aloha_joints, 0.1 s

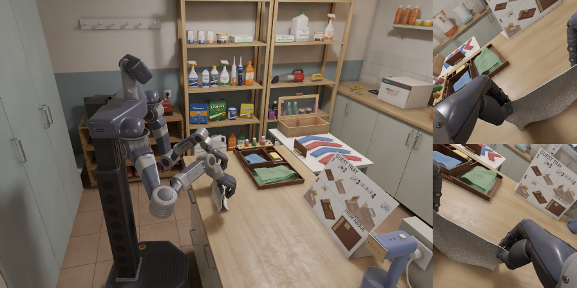R joints 57 70 -96 111 47 -65 57, 472 -145 97, -7 14 -99, 99 10 -6, 1, tips 16 30 124, 21 46 124, 4 44 124, -13 47 122, -28 49 109. L joints -16 19 -13 110 -8 -97 34, 454 41 96, -4 -15 -99, -99 -9 6, 0, tips 17 -30 124, 21 -46 124, 4 -44 124, -13 -47 122, -28 -49 109. Torso joints 620. Base. Camera 376 -1276 927, 4 89 -45, 100 -4 1
[-0.272, 0.334, -0.225, 1.927, -0.148, -1.686, 0.587, 0.00, 0.017, -0.030, 0.124, 0.021, -0.046, 0.124, 0.004, -0.044, 0.124, -0.013, -0.047, 0.122, -0.028, -0.049, 0.109, 0.990, 1.219, -1.676, 1.941, 0.815, -1.132, 0.995, 0.01, 0.016, 0.030, 0.124, 0.021, 0.046, 0.124, 0.004, 0.044, 0.124, -0.013, 0.047, 0.122, -0.028, 0.049, 0.109, 0.620, 0.000, 0.000, 0.000]

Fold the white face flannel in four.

[-0.264, 0.415, -0.198, 1.908, -0.084, -1.810, 0.561, 0.00, 0.020, -0.069, 0.105, 0.017, -0.025, 0.113, 0.005, -0.036, 0.118, -0.013, -0.047, 0.122, -0.028, -0.050, 0.109, 0.959, 1.274, -1.615, 1.909, 0.959, -1.195, 0.940, 0.00, 0.020, 0.071, 0.104, 0.018, 0.026, 0.113, 0.005, 0.036, 0.119, -0.013, 0.048, 0.122, -0.028, 0.049, 0.109, 0.621, 0.000, 0.000, 0.000]
